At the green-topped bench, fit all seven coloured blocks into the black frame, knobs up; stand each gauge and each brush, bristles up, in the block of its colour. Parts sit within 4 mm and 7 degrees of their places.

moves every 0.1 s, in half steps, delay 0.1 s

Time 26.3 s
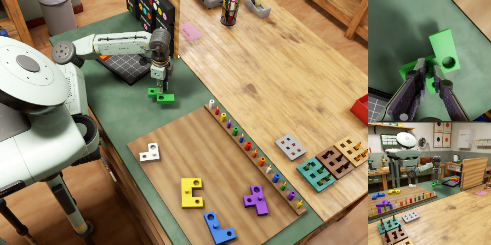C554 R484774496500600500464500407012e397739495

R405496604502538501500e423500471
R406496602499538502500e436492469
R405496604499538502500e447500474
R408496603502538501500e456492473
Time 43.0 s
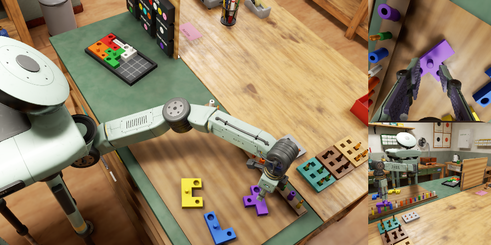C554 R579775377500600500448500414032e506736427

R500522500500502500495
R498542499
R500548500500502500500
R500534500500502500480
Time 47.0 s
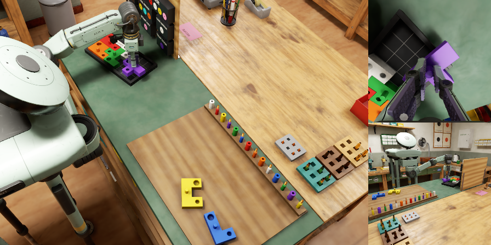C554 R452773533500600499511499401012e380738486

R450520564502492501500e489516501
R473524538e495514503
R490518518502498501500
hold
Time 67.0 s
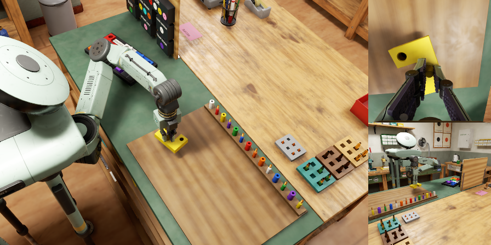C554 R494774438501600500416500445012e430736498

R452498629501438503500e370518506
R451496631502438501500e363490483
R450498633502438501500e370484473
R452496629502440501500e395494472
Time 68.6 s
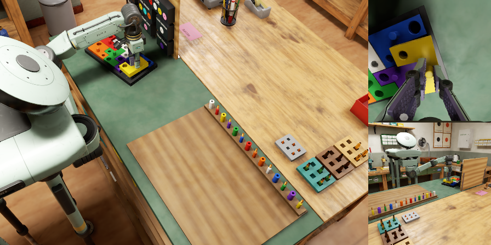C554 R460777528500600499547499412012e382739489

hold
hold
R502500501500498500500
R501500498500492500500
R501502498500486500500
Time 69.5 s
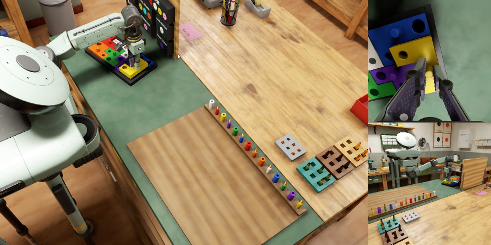C554 R460779528500600500554500416012e382740489

R500512500
R500512500
R500512500
R500512500
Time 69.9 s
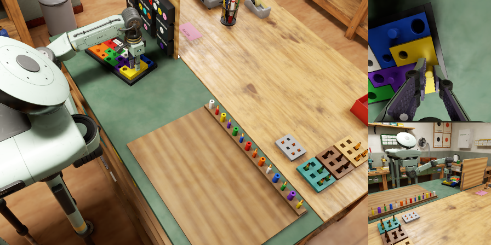C554 R460781528500600500554500416012e381742489

R500512500
R500508500
R500504500
hold
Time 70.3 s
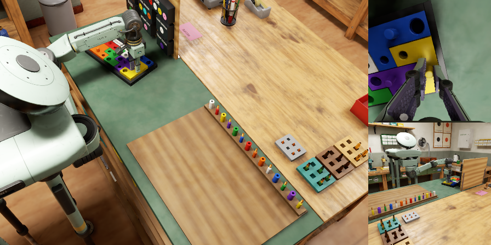C554 R460783528500600500554500416012e381743489

hold
R500500500500500500510
R500500500500500500509
hold
hold
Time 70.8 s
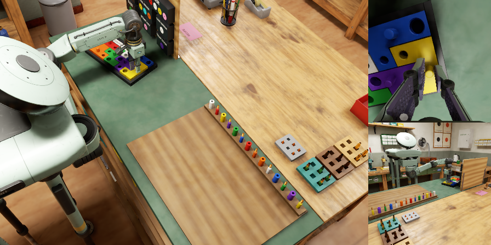C554 R460783528500600500554500416021e381743489

R500498500
R500476500e504480495
R501448498
R516438490502494501500
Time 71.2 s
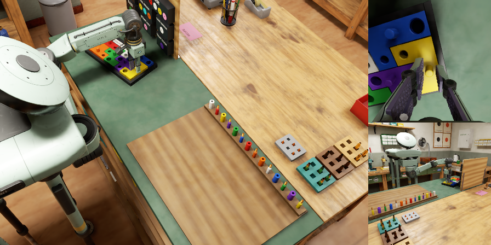C554 R460780528500600500554500416021e382739488

R536448480500488500500
R570464460500476500500e548462507
R599478442500464500505e566458511
R617488431500456500500e581464516
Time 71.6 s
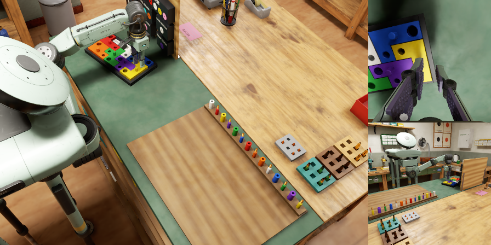C554 R473770520500600500567500426022e391732490

R623494426500454500507e593490526
R620496428500454500500e598492521
R623498426498454499503e603484512
R622496428499454497500e608494512
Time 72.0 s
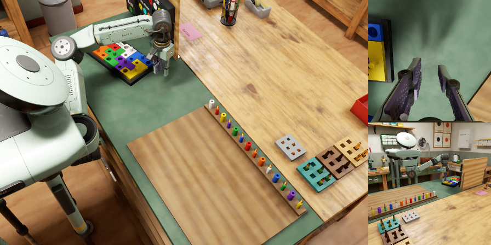C554 R495769507499600500585501448030e412728493

R622496428501454498500e614500505
R623500431501454498500e617496496
R622500428501454498500e621506491
R615502432501456498500
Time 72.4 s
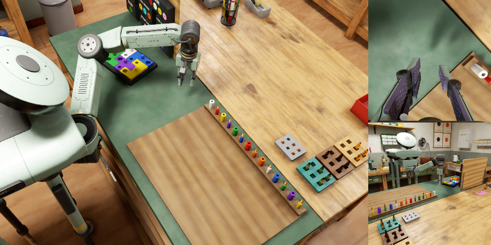C554 R521768492499600500598501478032e436728493

R606510438501460498500
R575516457501470498500
R543522476499482497500
R518520491499492497500
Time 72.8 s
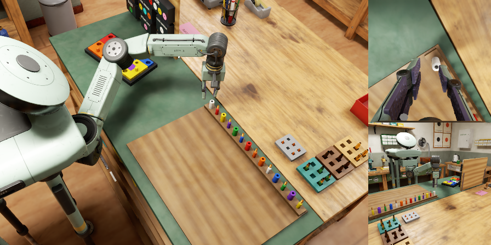C554 R540770481499600500600501503032e453729489

hold
hold
R499498502
R501500503
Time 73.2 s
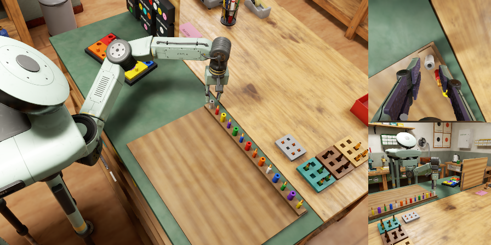C554 R541772480500600500600500505032e453730490

R502514501
R501530498e497506503
R500536500
R500530500500500500479
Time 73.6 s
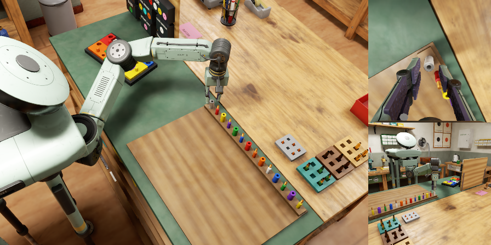C554 R541777480500600500600500505032e453731490

R500518500
hold
hold
hold
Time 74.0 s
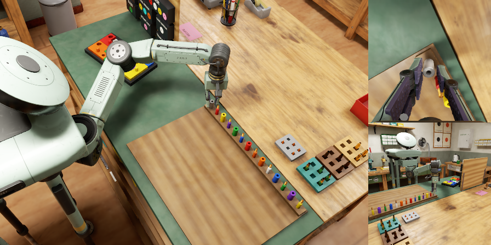C554 R541779480500600500600500505019e453733491

hold
hold
R500500500500500500492
R500498500
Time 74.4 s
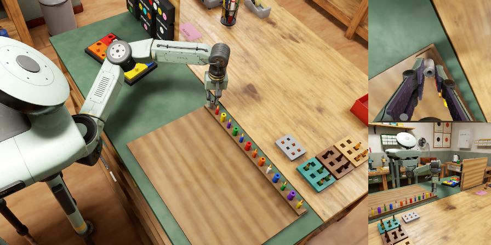C554 R541779480500600500600500505018e453733491

R497478501
R497452503
R482446517
R459458535502498501500
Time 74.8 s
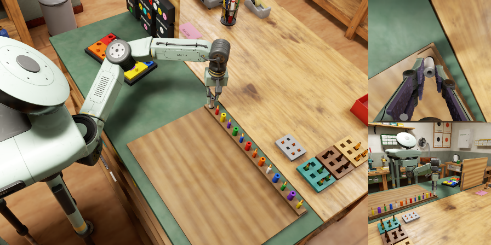C554 R540772481500600500600500505018e452730490

R432474562e432486516
R411486580500498500500e414492520
R400494589497496501500e405502522
R400498589e408508517
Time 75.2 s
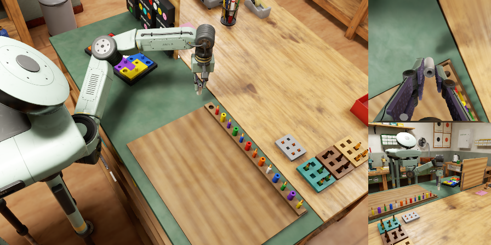C554 R523768496501600500600499507018e435729494

R396496593499498502500e410508511
R397494591502498501500e416508506
R396494593502496501500e420508501
R398494593e429512500
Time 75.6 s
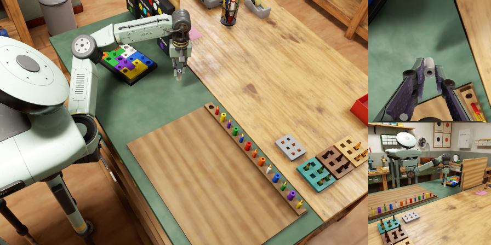C554 R502767515501600500600499509018e416731495

R399496591499496502500e436510496
R396496593e441508494
R400494589e450508492
R398494593502498501500e456510494
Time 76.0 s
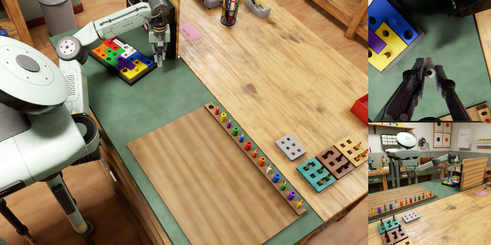C554 R481766534500600499599500511018e404733494

R398496593502496501500e466508495
R400496589e476506496
R400496587501496503500e486504498
R403494586e496502501
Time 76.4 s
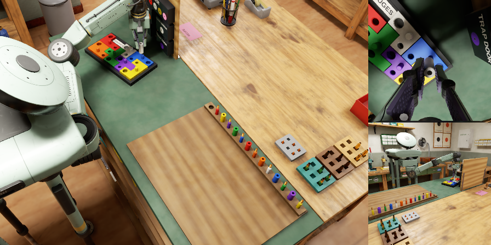C554 R459765553500600499599500513018e398735493

R419506575502498501500e497506501
R437520557502498501500e497512503
R464536534e491518503
R484542516
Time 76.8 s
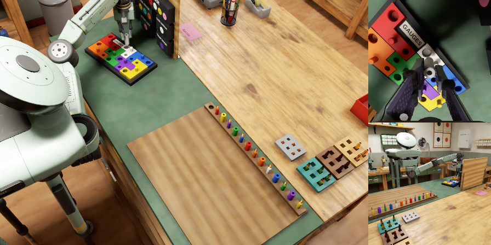C554 R446769565500600500599500514018e398737494

R498534506
hold
hold
hold
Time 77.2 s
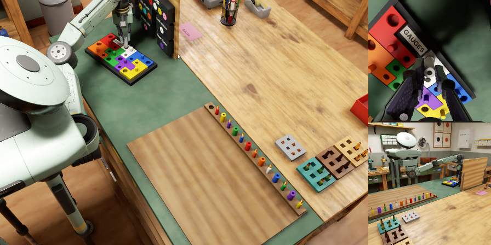C554 R445773566500600500599500514018e396739495

hold
R501502498
R501506498
R500512500
R502518501
R500518500
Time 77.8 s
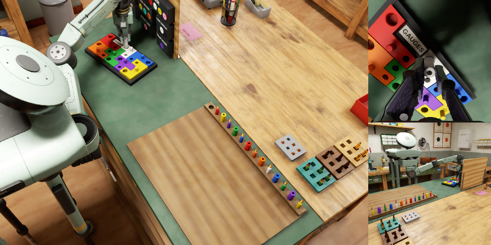C554 R445775566500600500599500514018e395740495

R500516500
R498512499
R500510500500500500510
R500504500500500500507
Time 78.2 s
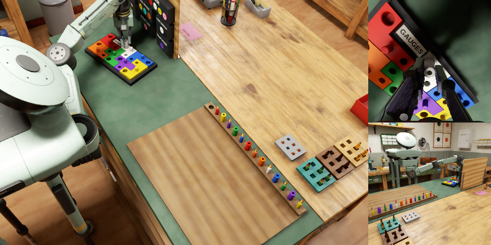C554 R445778565500600500599500514018e394742495

hold
hold
R500496500
R500474500
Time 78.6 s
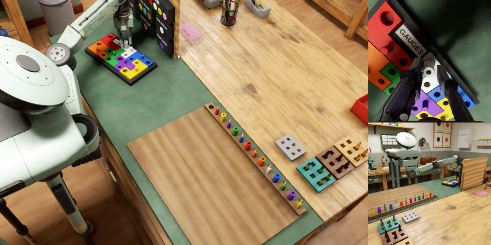C554 R445778565500600500599500514025e395742495

R503454497
R522450478e513470494
R545462458e507472492
R570476432500498500500e502480494
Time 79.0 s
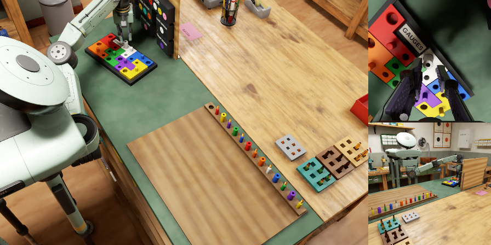C554 R448770563500600500599500514025e397737494

R588486417e505486497
R597494407498498499500e511490499
R598498406498498499503e520490502
R598500406e527488502
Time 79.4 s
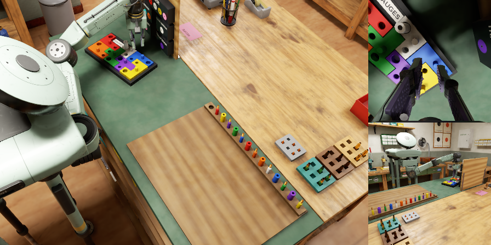C554 R466767546500600500599500516025e399734493

R600500406498498499504e537486503
R598500406498496499500
R600502404
R600500406e559488505
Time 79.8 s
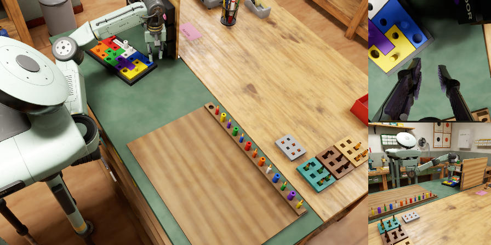C554 R489767524499600500598500518029e408732495

R597500407501498498500e565484502
R599500404e572482498
R598502406498498499503e579486496
R597500407498498499500e584486494
